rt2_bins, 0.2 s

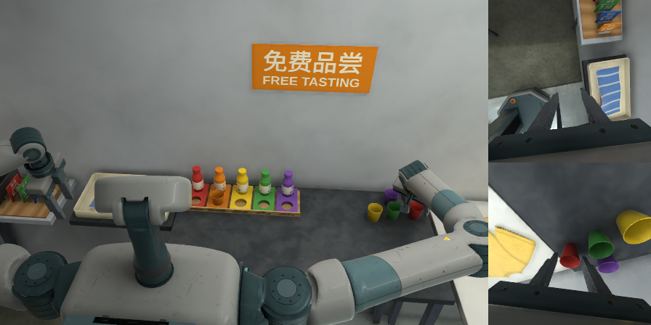R 654 -683 44, 39 -31 -87, 62 79 0, 58. L 438 399 189, 18 0 -98, 98 -1 18, 59. Base. Camera -409 -211 1076, 77 7 -63, 8 -100 -1

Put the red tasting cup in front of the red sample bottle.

0 128 128 128 128 128 128 145 128 128 128 128 128 128 138 128 128 128
